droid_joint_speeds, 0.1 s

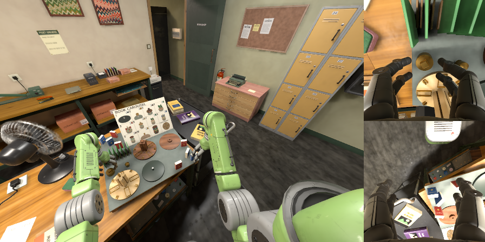R joints 7 -24 96 46 106 164 8, 468 -247 210, 0 0 -100, 0 100 0, 126, tips 18 -74 147, 18 74 147, -18 74 147, -18 -74 147. L joints 14 15 57 27 138 122 -126, 587 328 97, 0 0 -100, 35 -94 0, 53, tips 18 35 147, 18 -34 147, -18 -34 147, -18 34 147. Torso joints 837. Base. Head -14 40. Camera 117 -20 793, 74 -18 -64, -24 -97 0

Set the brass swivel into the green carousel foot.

[0.00, 0.00, 0.00, 0.00, 0.00, 0.00, 0.00, 0.00, 0.000, 0.000, 0.000, 0.000, 0.000, 0.000, 0.000, 0.000, 0.000, 0.000, 0.000, 0.000, -0.01, 0.03, -0.14, 0.02, 0.08, -0.13, 0.09, 0.58, 0.000, 0.000, 0.000, 0.000, 0.000, 0.000, 0.000, 0.000, 0.000, 0.000, 0.000, 0.000, 0.000, 0.000, 0.000, 0.00, 0.00, 0.00]
